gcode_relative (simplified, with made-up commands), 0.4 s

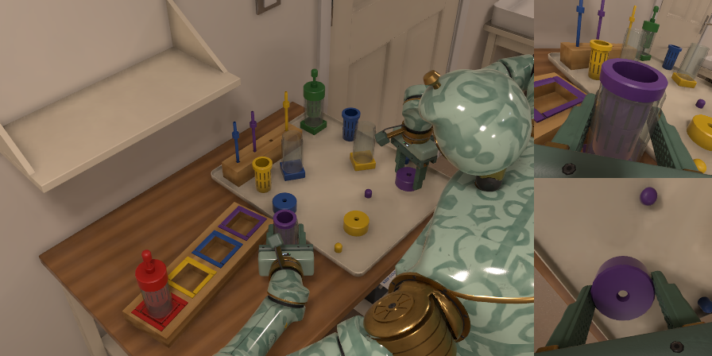R 354 -330 71, 1 1 -100, 91 -42 1, 59. L 477 -2 83, 59 -79 -13, -80 -60 1, 54. Base. Camera -66 707 1017, 48 -58 -66, -79 -61 -4

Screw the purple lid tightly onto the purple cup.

T1 G91 G1 X28.1 Y77.6 Z33.6 A-0.4 B0.0 C34.5 S48.9
T2 G91 G1 X0.0 Y0.0 Z0.0 A0.0 B0.0 C0.0 S44.1
